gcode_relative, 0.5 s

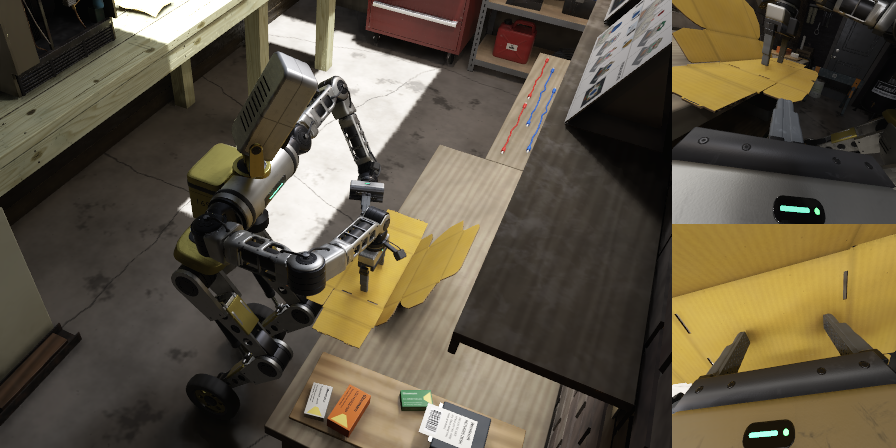R 414 8 20, 5 1 -100, -3 -100 -1, 104. L 290 255 6, 33 -95 0, -95 -33 0, 0. Base. Camera 738 -1130 1347, -26 67 -70, 91 41 5

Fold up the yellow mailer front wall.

T1 G91 G1 X-0.1 Y-0.2 Z-13.3 A-0.2 B0.1 C-0.4 S103.6
T2 G91 G1 X-6.3 Y-103.4 Z-17.7 A-2.4 B-0.7 C0.0 S1.0
